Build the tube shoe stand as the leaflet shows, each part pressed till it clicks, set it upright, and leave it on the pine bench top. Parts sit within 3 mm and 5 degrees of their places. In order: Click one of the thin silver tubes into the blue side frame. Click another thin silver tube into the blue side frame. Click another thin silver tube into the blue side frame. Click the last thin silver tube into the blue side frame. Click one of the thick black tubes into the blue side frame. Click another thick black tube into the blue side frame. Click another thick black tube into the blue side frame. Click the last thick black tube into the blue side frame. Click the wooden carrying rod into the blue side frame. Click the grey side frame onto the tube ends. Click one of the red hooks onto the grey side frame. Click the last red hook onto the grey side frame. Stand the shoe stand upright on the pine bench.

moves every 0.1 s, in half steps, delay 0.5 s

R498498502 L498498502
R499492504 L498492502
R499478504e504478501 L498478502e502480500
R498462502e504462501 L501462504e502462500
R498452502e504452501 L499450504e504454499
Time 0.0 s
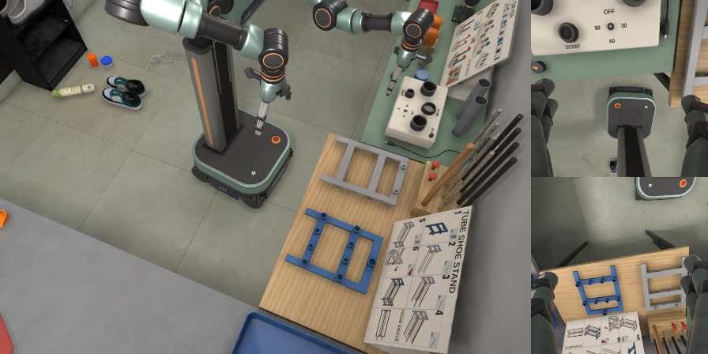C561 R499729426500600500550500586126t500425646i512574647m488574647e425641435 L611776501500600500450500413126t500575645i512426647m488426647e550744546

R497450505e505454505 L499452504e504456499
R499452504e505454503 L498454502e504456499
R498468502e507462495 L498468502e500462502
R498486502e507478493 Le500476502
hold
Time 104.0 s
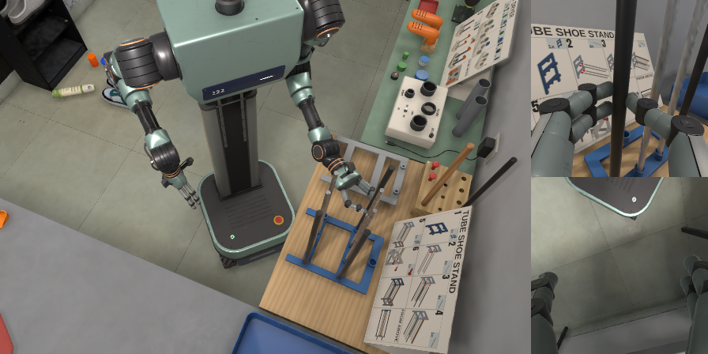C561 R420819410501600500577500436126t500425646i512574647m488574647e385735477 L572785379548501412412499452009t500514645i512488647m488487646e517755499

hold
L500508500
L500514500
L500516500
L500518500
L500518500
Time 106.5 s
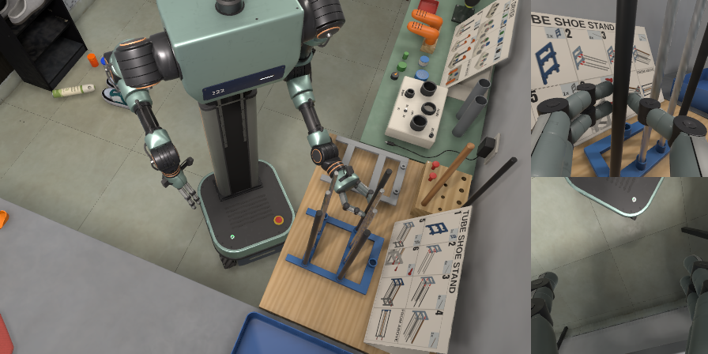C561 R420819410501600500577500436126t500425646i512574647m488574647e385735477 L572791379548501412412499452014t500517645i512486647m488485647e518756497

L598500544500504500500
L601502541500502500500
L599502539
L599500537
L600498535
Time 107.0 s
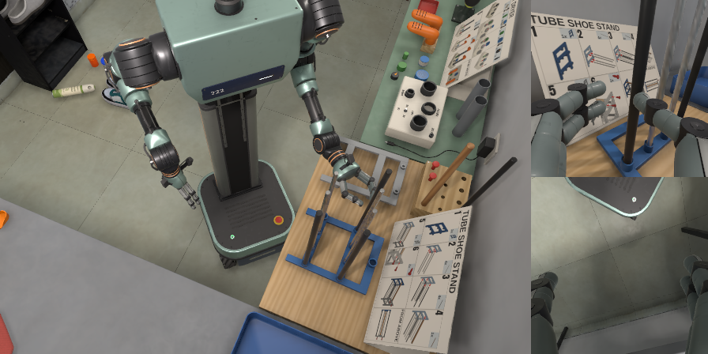C561 R420819410501600500577500436126t500425646i512574647m488574647e385735477 L575790391546501411411499454028t500523645i512478647m488478647e524752508

L600496535500500498500
L602496533
L604496529498500500500
L604498518498502500500
L602500505
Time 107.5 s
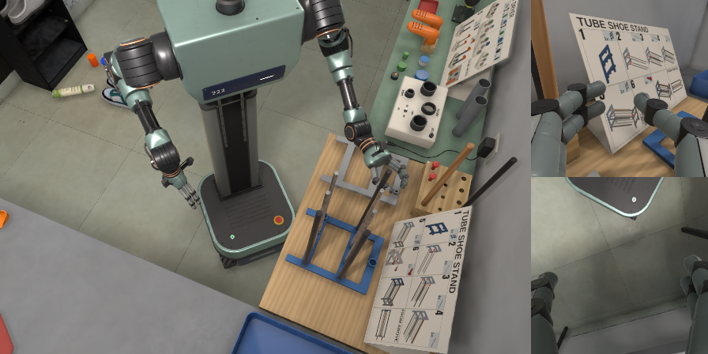C561 R420819410501600500577500436126t500425646i512574647m488574647e385735477 L601791402543501410410499457029t500524645i512478647m488478647e553744515

L598504479
L586508456500500500500
L564508442
L545506436502498500500
L527502441
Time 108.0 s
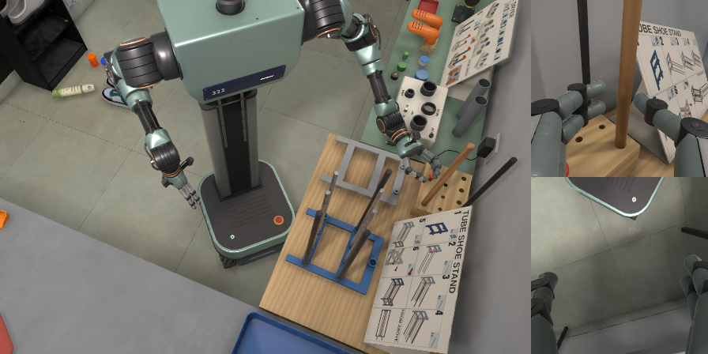C561 R420819410500600500577500436126t500425646i512574647m488574647e385735477 L629790410541500409409499459029t500524645i512478647m488478647e572737512

L519498453
L516498461
L513498468
L507498481
hold
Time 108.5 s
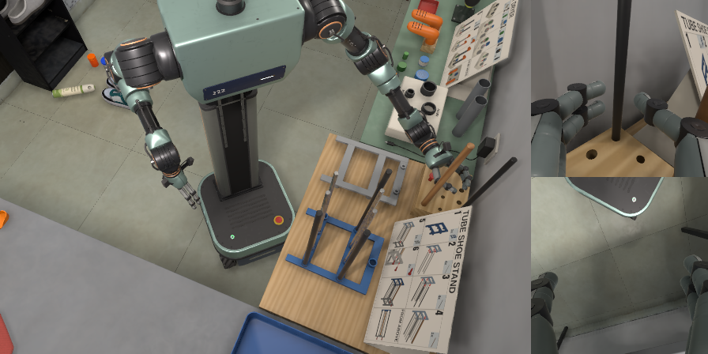C561 R420819410500600500577500436126t500425646i512574647m488574647e385735477 L650792398540499408408499460029t500524645i512478647m488478647e578743491

L498498500
hold
hold
hold
L498496500
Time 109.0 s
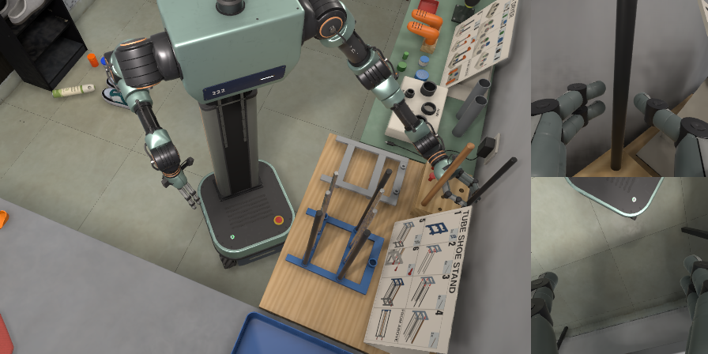C561 R420819410500600500577500436126t500425646i512574647m488574647e385735477 L655792388541500409409500459029t500524645i512478647m488478647e579745480

L496496501
hold
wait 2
Lt500495500i500506500m500505500
hold
Lt500495500i500506500m500505500
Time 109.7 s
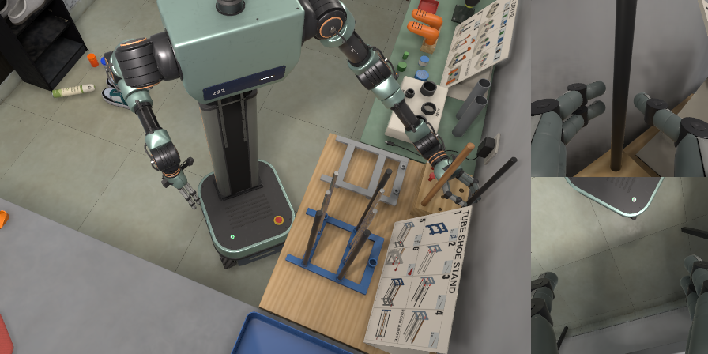C561 R420819410500600500577500436126t500425646i512574647m488574647e385735477 L654792388541500409409500459029t500524645i512478647m488478647e579745481

Lt500495500i500506499m500505500
Lt500495500i500506499m500505500
Lt500495500i500506500m500505500
Lt500501500i500501500m500505500
Lt500498499i500502499m500501499
Lt500488495i500509496m500508497
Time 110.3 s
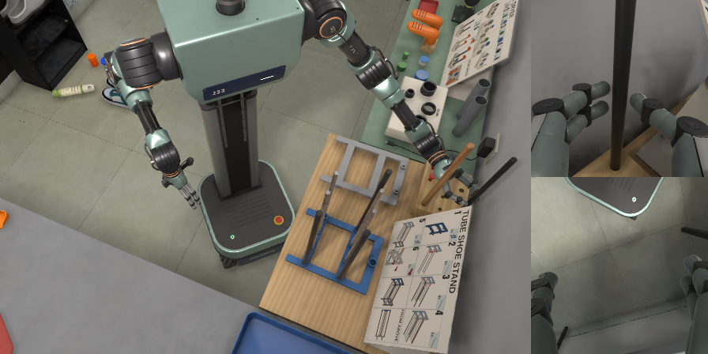C561 R420819410500600500577500436126t500425646i512574647m488574647e385735477 L654792388541500409409500459020t500519645i512483647m488482647e579745481

Lt500476489i500516493m500515493
Lt500471484i500522490m500521490
Lt500473485i500522489
L498484500
L500460500i500523489m500522490
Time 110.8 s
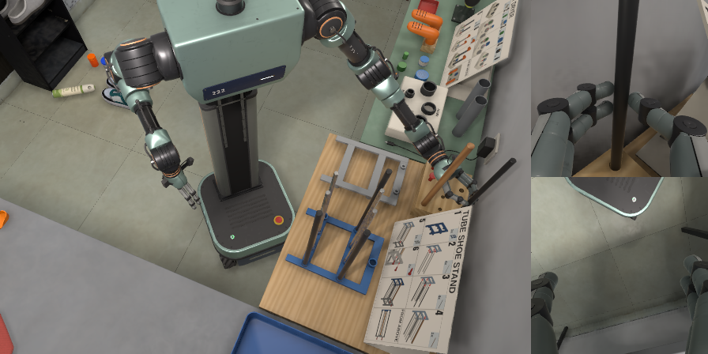C561 R420819410500600500577500436126t500425646i512574647m488574647e385735477 L654792388541500409409500459014t500517646i512487647m488486647e579745481

L500436500
L498418502
L489424520500504498500
L477448550500512498500
L463472574498520500500
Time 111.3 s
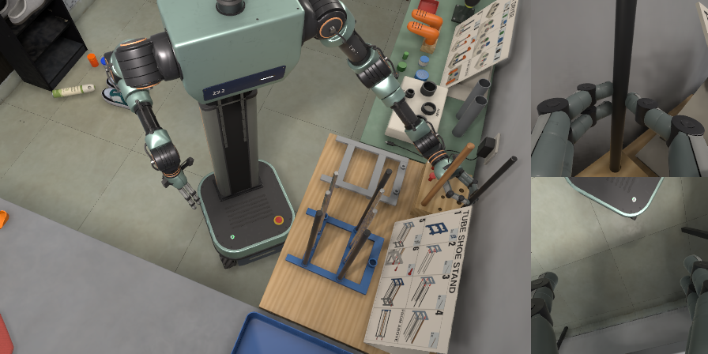C561 R420819410500600500577500436126t500425646i512574647m488574647e385735477 L654790388541500409409500459010t500514645i512487646m488487646e579745482

L446484581498528500500
L427492568498530498500
L410496546498524498500
L399498526500516500500
L388500509500512500500
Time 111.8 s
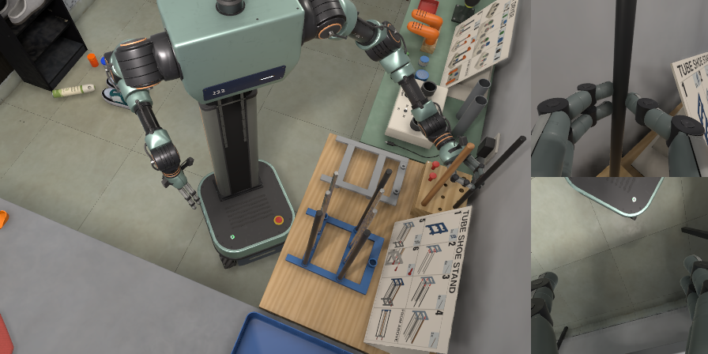C561 R420819410500600500577500436126t500425646i512574647m488574647e385735477 L651774396535501406406500465010t500514645i512487646m488487646e586733499

L390504497
L391508488498504498500
L392508482500504498500
L391510478500504500500
L391514478500506500500
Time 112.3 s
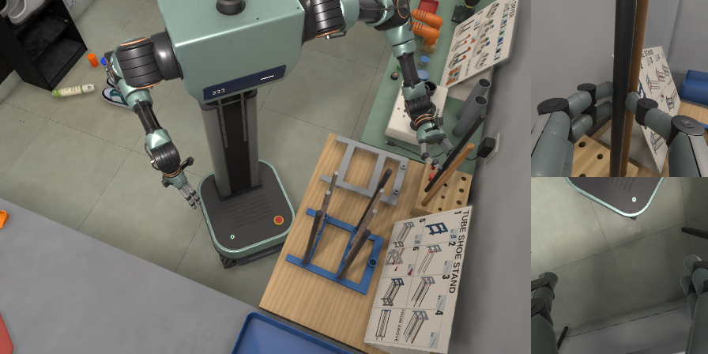C561 R420819410500600500577500436126t500425646i512574647m488574647e385735477 L626773409515500401401500485010t500514645i512487646m488487646e589715514

L396516480500506500500
L396516480500508500500
L392516482502510500500
L393516486502508500500
L394516492500508500500
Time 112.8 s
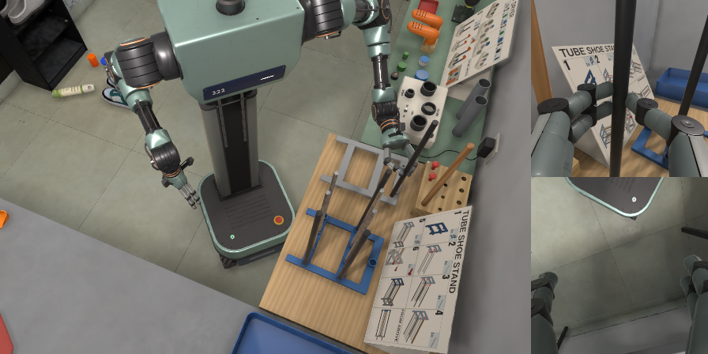C561 R420819410500600500577500436126t500425646i512574647m488574647e385735477 L599776405513499401401500487010t500514645i512487646m488487646e578722520

L392512492
L392508492
L405508488502502502500
L426506477502500502500
L455508469
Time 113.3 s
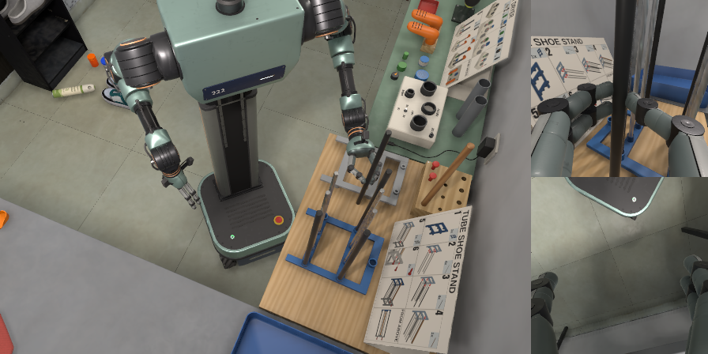C561 R420819410500600500577500436126t500425646i512574647m488574647e385735477 L570780401508499400400500492010t500514645i512487646m488487646e553737524

L484510462
L499510468
hold
hold
L500500500
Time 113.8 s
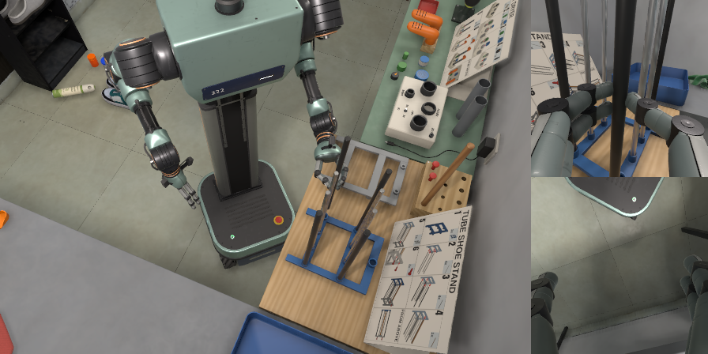C561 R420819410501600500577500436126t500425646i512574647m488574647e385735477 L546782397508499400400500492010t500514645i512487646m488487646e520742521

hold
hold
L500500498504500499500
L502504498
L500510500
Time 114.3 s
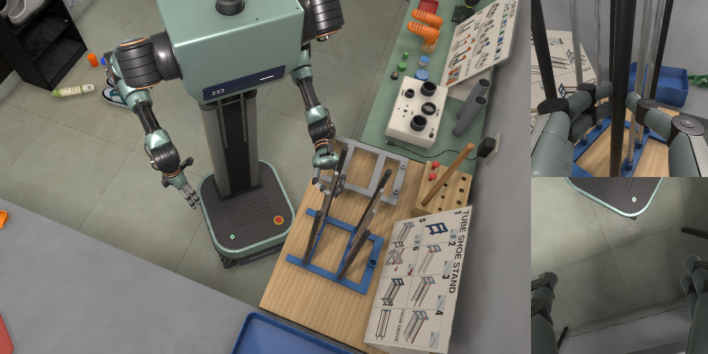C561 R420819410501600500577500436126t500425646i512574647m488574647e385735477 L545783392507500400400500493010t500514645i512487646m488487646e517746516

L500516500t500475487
L500518498
L502514498
hold
hold
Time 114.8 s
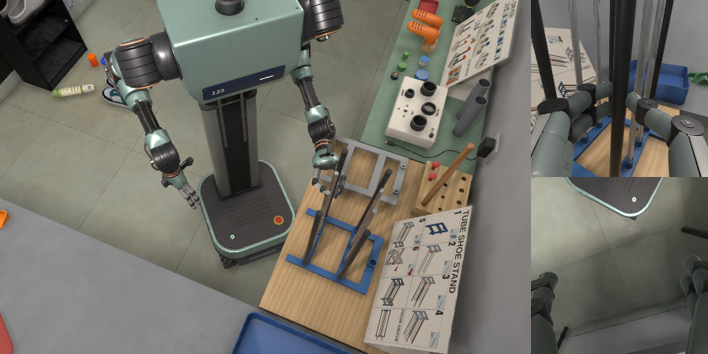C561 R420819410501600500577500436126t500425646i512574647m488574647e385735477 L545784391507502400400500493010t500514645i512487646m488487646e517746516

hold
hold
L500500500
hold
L502502500
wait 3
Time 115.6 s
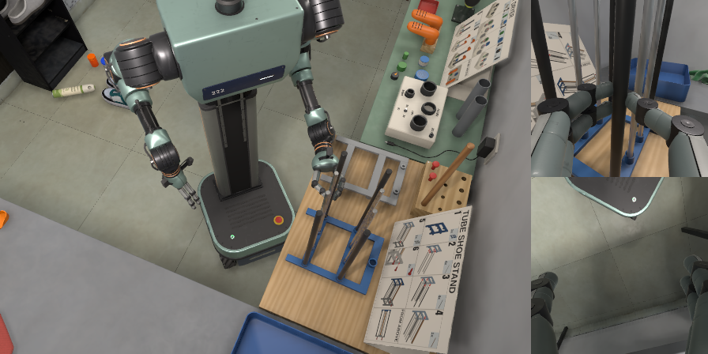C561 R420819410501600500577500436126t500425646i512574647m488574647e385735477 L545788391507501400400500493010t500514645i512487646m488487646e517747514

L500506500
L500514500
L500518500
L500518498
L500520500
L502526502
L502526502
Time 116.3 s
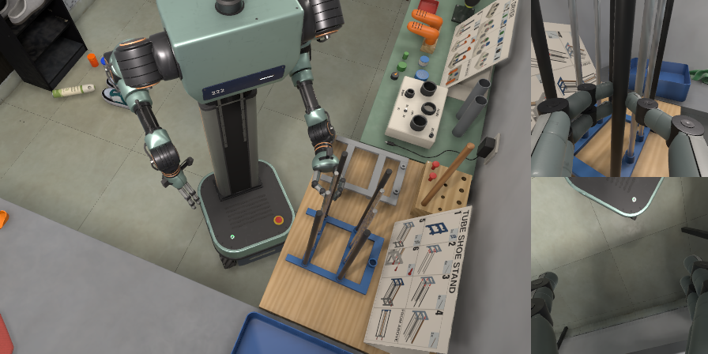C561 R420819410501600500577500436126t500425646i512574647m488574647e385735477 L545789391507501400400500493010t500514645i512487646m488487646e518748513

L502522502t500474486i500522490m500521490
L502512502
L502504502
L502502500
L502502500
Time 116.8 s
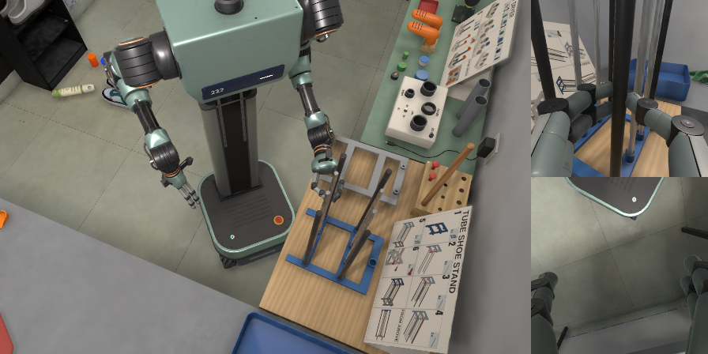C561 R420819411501600500577499436126t500425646i512574647m488574647e385734477 L545791391506499400400500494010t500514645i512487646m488487646e518749512

hold
hold
Lt500480490i500517493m500516493
Lt500493497i500506498m500506498
Lt500501500i500499500m500499500
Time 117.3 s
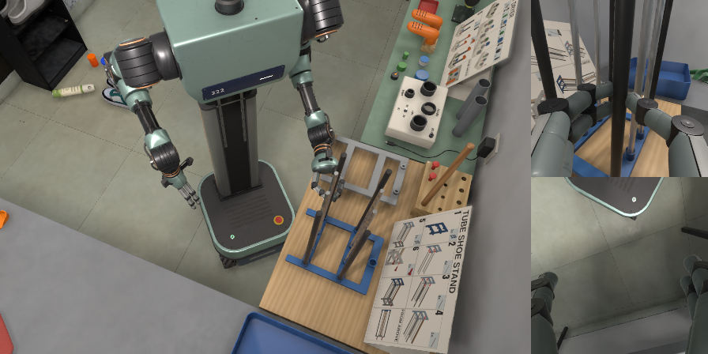C561 R420819410501600500577500436126t500425646i512574647m488574647e385735477 L545790391506501400400500494010t500514645i512487646m488487646e518748513

L500502502t500502500i500498500m500498500
L500502516t500503500i500497500m500497500
L501502534t500503500i500496500m500496500
L515500544t500509500i500491500m500491500
L537498541500498500500
L568500532500494500500m500494500
L590502521500490500500i500497500
L601502515500486500500
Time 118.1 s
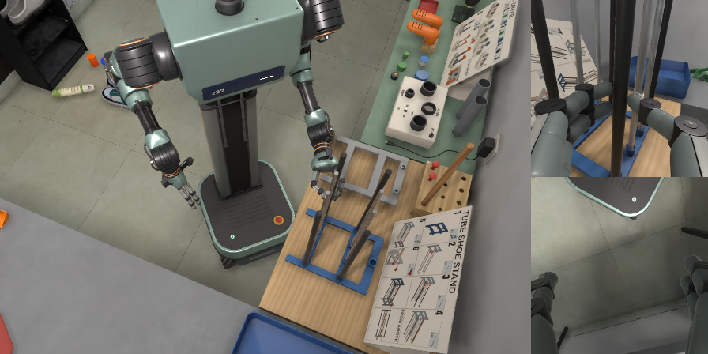C561 R420819410501600500577500436126t500425646i512574647m488574647e385735477 L545791395507502400400500493017t500518645i512484647m488484647e518746516

L605502512498484500500
L603502511498482500500
L604500508498480500500
L604500508500484500500
L606500508500486498500
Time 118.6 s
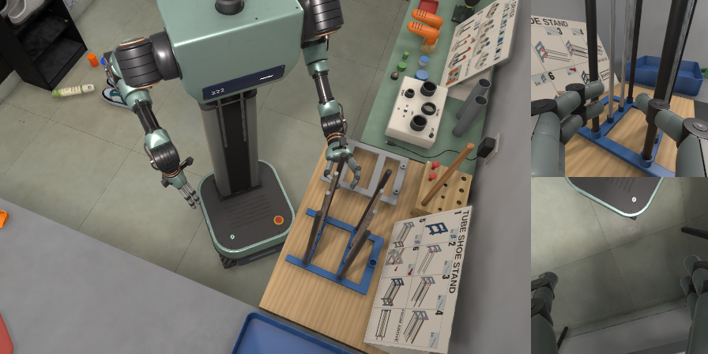C561 R420819410501600500577500436126t500425646i512574647m488574647e385735477 L561791403511502401401500489032t500525645i512476647m488476647e532743521

L606500508500488498500
L606500508498490500500
L602500509498492500500
L601500509500494500500
L592502504500494500500
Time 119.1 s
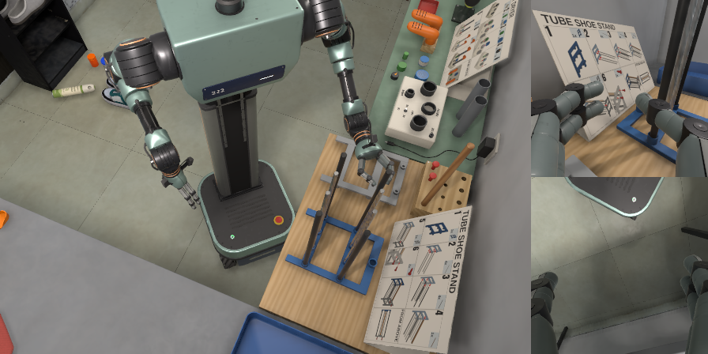C561 R420819410501600500577500436126t500425646i512574647m488574647e385735477 L590791406524501403403500476033t500526645i512476647m488476647e552740520

L576502496500494500500
L547502479
L526500462
L514500457
L509498464
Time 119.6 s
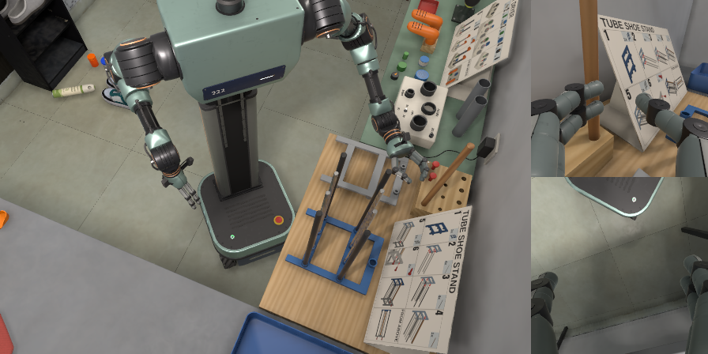C561 R420819410501600500577500436126t500425646i512574647m488574647e385735477 L618791409530500405405500470033t500526645i512476647m488476647e568737514

L505500479
hold
L498498500
hold
Lt500497501i500505500m500504500
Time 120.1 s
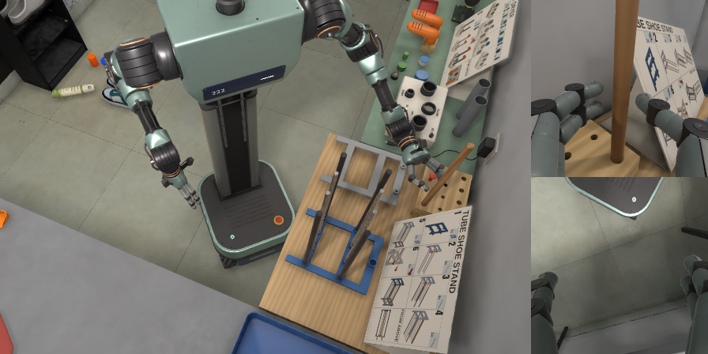C561 R420819410500600500577500436126t500425646i512574647m488574647e385735477 L629792401532500405405500468033t500526645i512476647m488476647e572741505

L498498498t500496501m500505500
L495498497t500496500i500506500m500505500
Lt500494500i500506500m500505500
Lt500494500i500506500m500505500
Lt500495500i500506500m500505500
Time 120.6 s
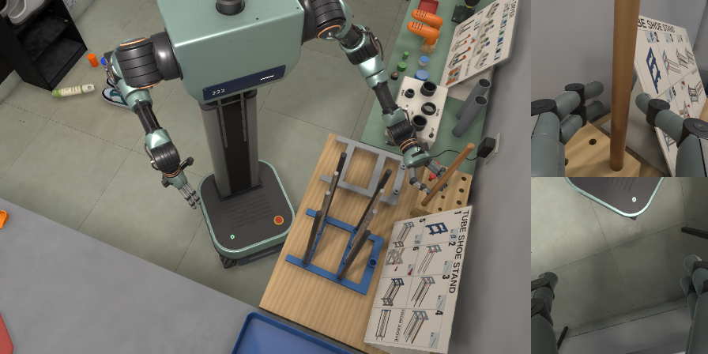C561 R420819410500600500577500436126t500425646i512574647m488574647e385735477 L629792400533500405405500467033t500526645i512476647m488476647e572742503

Li500506500m500505500
Li500502499m500501499
Lt500486494i500510496m500509496
Lt500474487i500518491m500517492
L500496500t500468482i500524488m500523489
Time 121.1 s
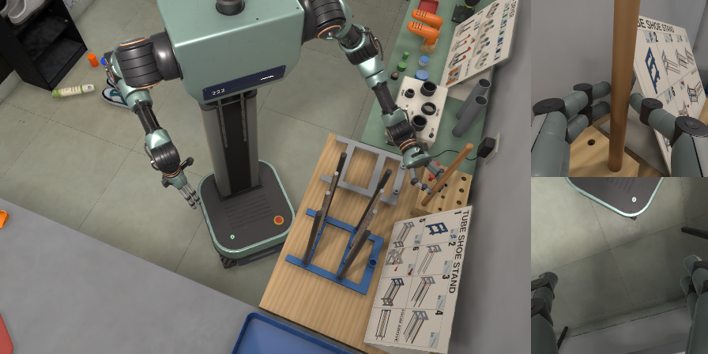C561 R420819410500600500577500436126t500425646i512574647m488574647e385735477 L629792399533500405405500467018t500518646i512484647m488483647e572742503

L500474500
L500448500
L498428500
L494420501500502498500
L479436497500512498500
L461464494498522500500
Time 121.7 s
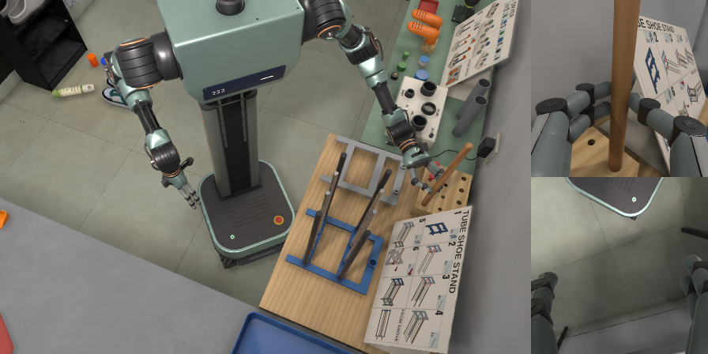C561 R420819410500600500577500436126t500425646i512574647m488574647e385735477 L629792399533500405405500467014t500516645i512486647m488485646e572742504

L443484486498532500500
L430496478500536500500
L420506468500534500500
L412510455500532500500
L419512435500526500500
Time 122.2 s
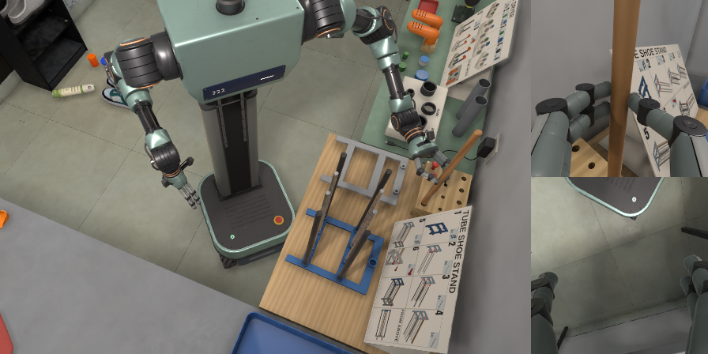C561 R420819410500600500577500436126t500425646i512574647m488574647e385735477 L627775399529500404404501471013t500516645i512486647m488485646e582727512

L433514419500520500500
L445516407500520500500
L452516400502522500500
L455518402502526500500
L453520406502530500500
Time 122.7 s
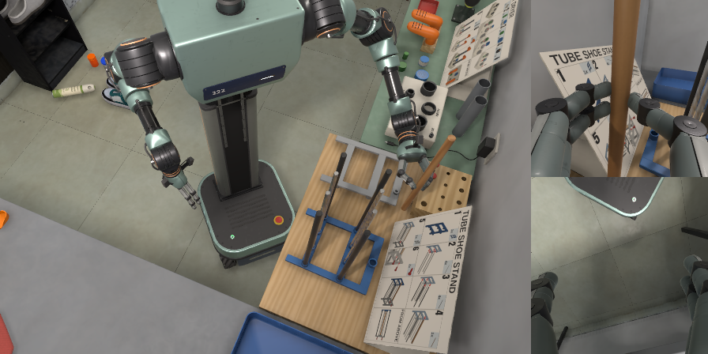C561 R420819410500600500577500436126t500425646i512574647m488574647e385735477 L607775392500500400400500500013t500516645i512486646m488485646e580731510

L455518420502528500500
L460514435502520500500
L470512450502510500500
L480508463
L491502479
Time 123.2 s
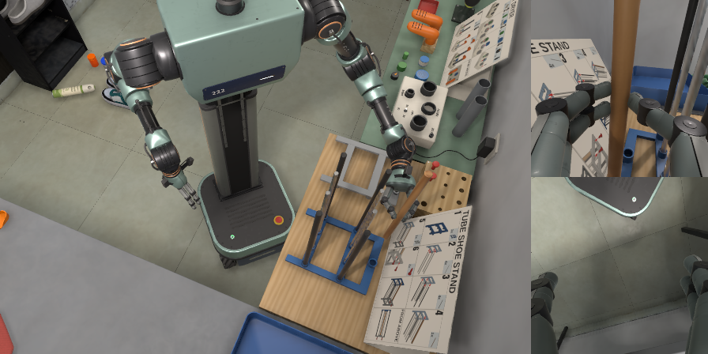C561 R420819410500600500577500436126t500425646i512574647m488574647e385735477 L592779368479499402402500521013t500516645i512486647m488485646e569750489

hold
hold
L498498502
hold
hold
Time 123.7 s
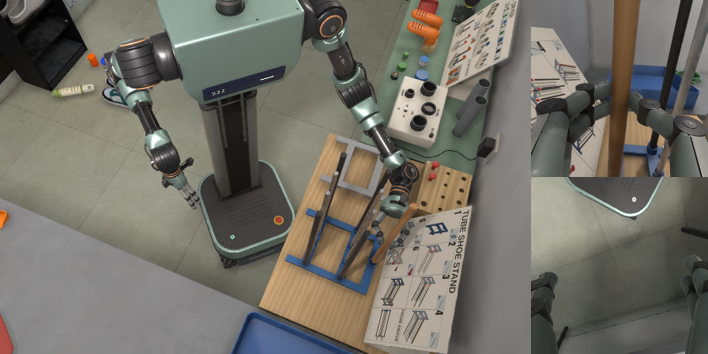C561 R420819410500600500577500436126t500425646i512574647m488574647e385735477 L582784350464500407407500536013t500516645i512486646m488485646e564755467

hold
L498496502
hold
Lt500471484i500525488
hold
hold
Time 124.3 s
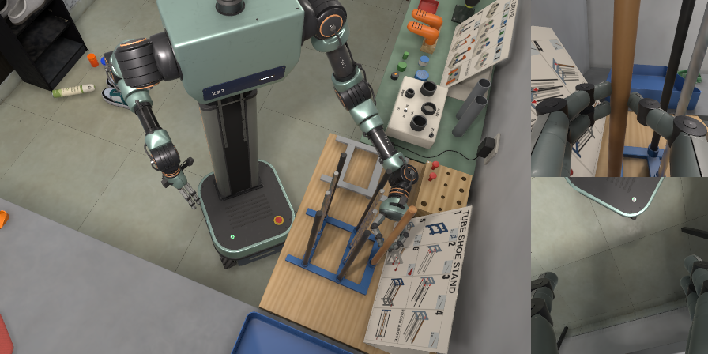C561 R420819410500600500577500436126t500425646i512574647m488574647e385735477 L582784350465500406406500535013t500516645i512486646m488485646e564755467

L500502502
L500506502500500502500
L500508502
L498510500
L498510500
L498510500
hold
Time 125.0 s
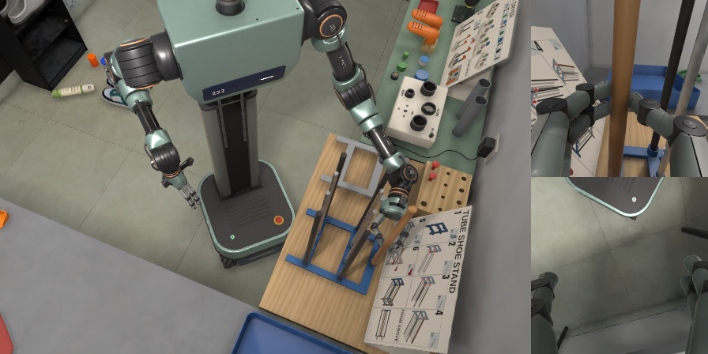C561 R420819410500600500577500436126t500425646i512574647m488574647e385735477 L582784350465500406406500535013t500516645i512486646m488485646e564755468

hold
hold
L500506502
L500514502
L498516500
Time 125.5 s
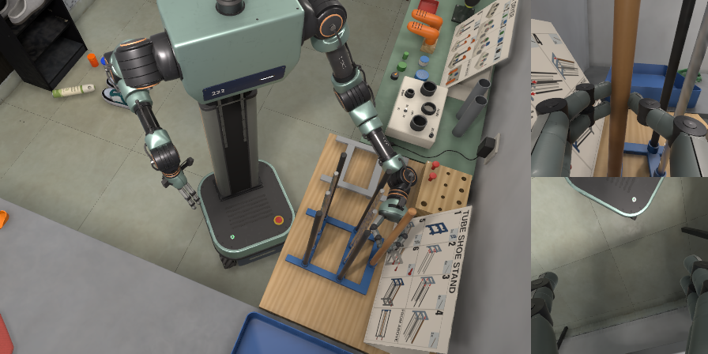C561 R420819410500600500577500436126t500425646i512574647m488574647e385735477 L582788350465500406406499535013t500516645i512486646m488485646e563755466

L498516500
L498520502502500500500
L499526504
L501526504504500499500
L502522502
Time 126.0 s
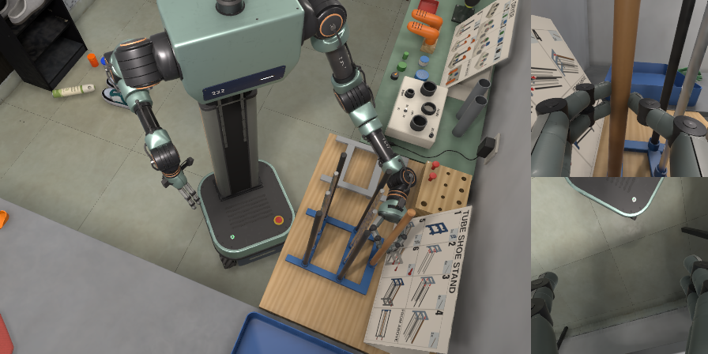C561 R420819410500600500577500436126t500425646i512574647m488574647e385735477 L582789350465500406407499535013t500516645i512486646m488485646e563755464

L503512504
L503504504
L500502502
L498502502
Li500524489
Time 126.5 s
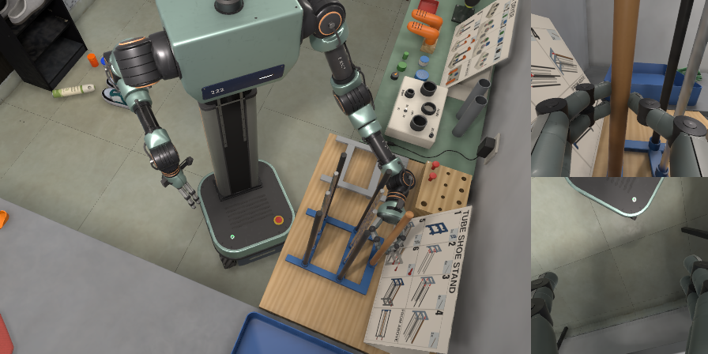C561 R420819411501600500577499436126t500425646i512574647m488574647e385734477 L582791350464499407407500536013t500516645i512486647m488485646e563755462

hold
Lt500477489i500518492m500518493
Lt500492497i500507498m500506498
L498500500t500501500i500499500m500499500
Lt500502500i500498500m500498500
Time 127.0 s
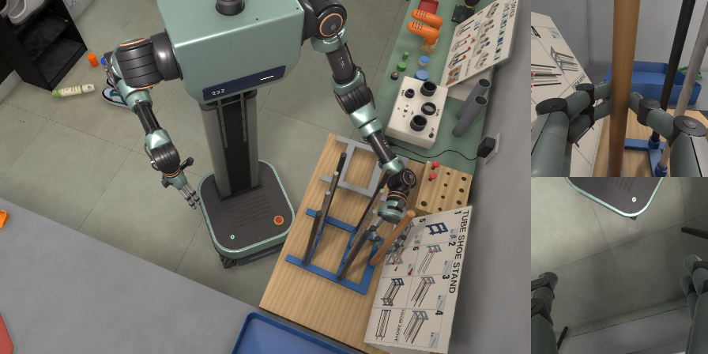C561 R420819410500600500577500436126t500425646i512574647m488574647e385735477 L582790350464500407407499536014t500516645i512485647m488485646e563755464

L501500504t500503500i500497500m500497500
L505500517t500504500i500496500m500496500
L512500537t500512500i500487500m500488500
L518500554t500510500i500489500m500490500
L524498567m500492500
L531498580
L535500594500500500500t500501500
L534506600507496495500
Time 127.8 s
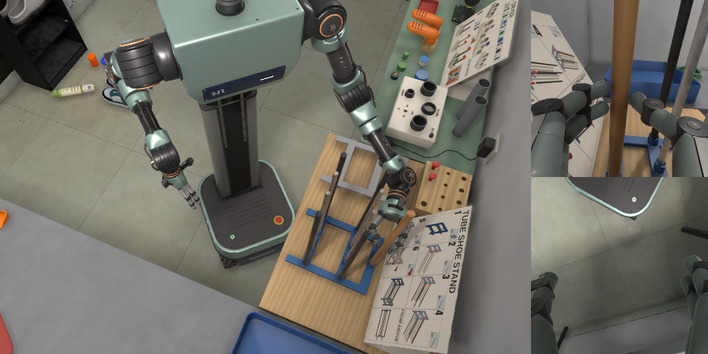C561 R420819410500600500577500436126t500425646i512574647m488574647e385735477 L583791352464501407407499536023t500521645i512481647m488481646e564755465

L529510599515494490500
L520514602524492486500
L508514602528492482500
L489510601531494481500
L476504593531494481500
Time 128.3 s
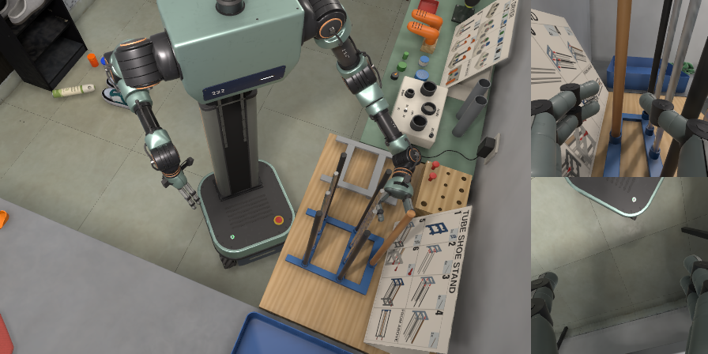C561 R420819410500600500577500436126t500425646i512574647m488574647e385735477 L591791373465502406406499535041t500530645i512471647m488471646e569751481

L466504580532496483500
L462508567532496485500
L469514547532494487500
L481516533531494489500
L489514524525496490500
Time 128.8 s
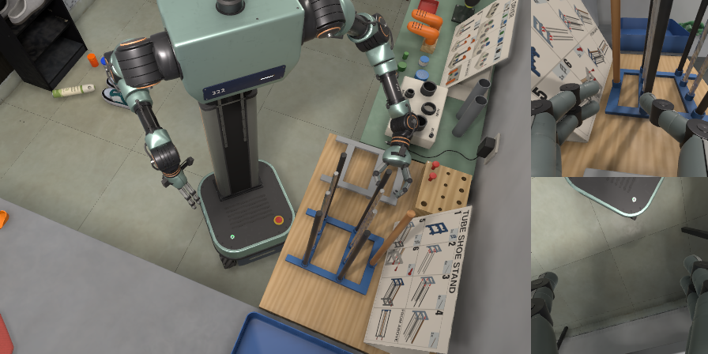C561 R420819410500600500577500436126t500425646i512574647m488574647e385735477 L594795401473530408405505530042t500530645i512471647m488471646e578733509

L494514515521498491500
L498512512519498493500
L500512512519496493500
L502512512519498493500
L502510512519498493500
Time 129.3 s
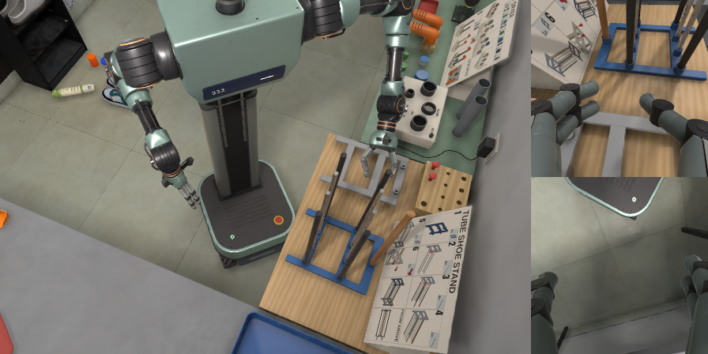C561 R420819410500600500577500436126t500425646i512574647m488574647e385735477 L586799416483559421404510527042t500530645i512471647m488471646e592707516

L502510512519498493500
L504512514521498495500
L506512515525500494500
L507512519529502491500
L510510523533502491500
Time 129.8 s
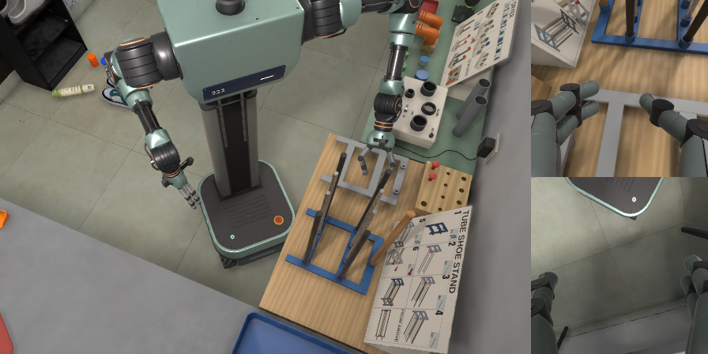C561 R420819410500600500577500436126t500425646i512574647m488574647e385735477 L587803420490573432404512527042t500530645i512471647m488471646e596702512

L512510524535502493500
L516506524538504494500
L520504525536506495500
L523508521534506497500
L525514516534506499500
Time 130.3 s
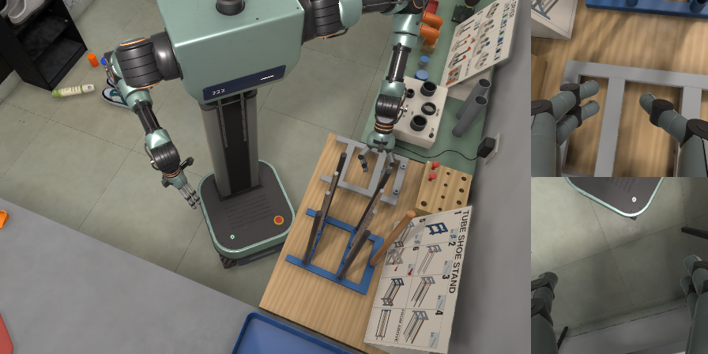C561 R420819410500600500577500436126t500425646i512574647m488574647e385735477 L589807425495587451405512529042t500530645i512471647m488471646e598700509

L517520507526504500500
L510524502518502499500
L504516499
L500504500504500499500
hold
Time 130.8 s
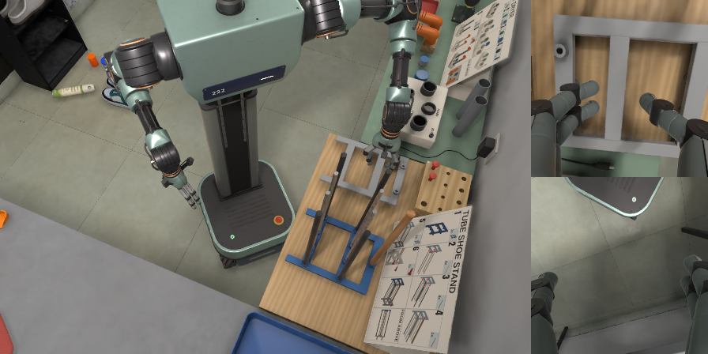C561 R420819410500600500577500436126t500425646i512574647m488574647e385735477 L594810432498598482407505536042t500530645i512471647m488471646e595708510

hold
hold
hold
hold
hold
